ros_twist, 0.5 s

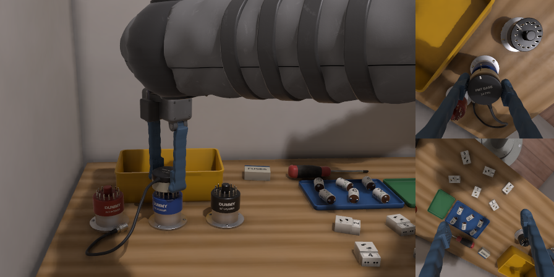R 400 -115 298, 0 0 -100, -21 98 0, 124. L 675 183 93, 0 1 -100, -100 1 0, 54. Camera -4 610 431, 75 -58 -31, -61 -80 1

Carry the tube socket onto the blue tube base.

right_twist: {linear: {x: 0.000, y: 0.000, z: 0.000}, angular: {x: 0.00, y: 0.00, z: 0.00}}
right_gripper: {position: 0.124}
left_twist: {linear: {x: 0.001, y: -0.001, z: -0.023}, angular: {x: 0.00, y: 0.00, z: 0.00}}
left_gripper: {position: 0.045}
